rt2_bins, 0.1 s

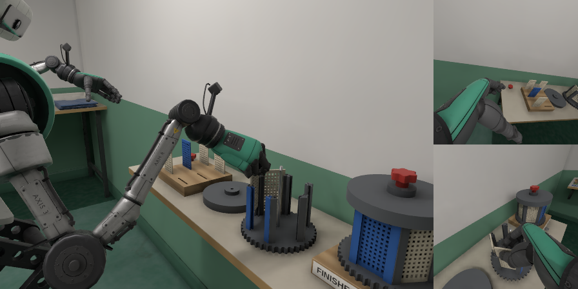R 520 -432 154, 62 16 -77, 25 -97 0, 0, tips 15 39 125, 24 53 126, 6 54 125, -10 43 56, -22 42 51. L 473 242 262, -1 -76 -64, -100 0 2, 96, tips 15 12 123, 21 -106 124, 4 -106 125, -13 -107 122, -28 -104 102. Base. Camera -35 -868 413, 67 69 -28, 71 -70 -1

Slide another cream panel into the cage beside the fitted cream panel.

0 128 128 123 128 128 128 255 128 128 128 128 128 128 128 128 128 128 128 128 128 128 128 128 128 128 128 128 128 0 128 128 128 128 128 128 128 128 128 128 128 128 128 128 128 128 128 128
